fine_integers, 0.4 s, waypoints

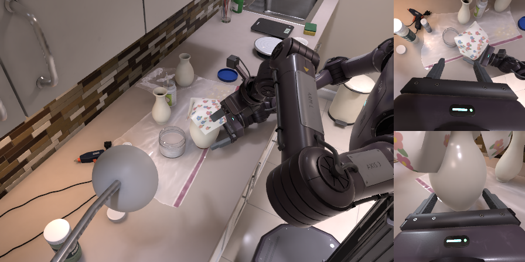R 563 55 43, 62 74 -24, 77 -64 0, 110. L 478 148 267, 53 -18 -83, -31 -95 0, 70. Camera 269 761 827, 30 -64 -71, -88 -47 4
56279,5488,4268,-19362,-9017,-15094,11000,47825,14816,26745,28800,-4532,8843,6951

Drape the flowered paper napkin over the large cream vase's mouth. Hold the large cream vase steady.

53066,1552,5796,-19342,-9022,-15190,11000,46862,16607,27045,28856,-4566,8786,6972
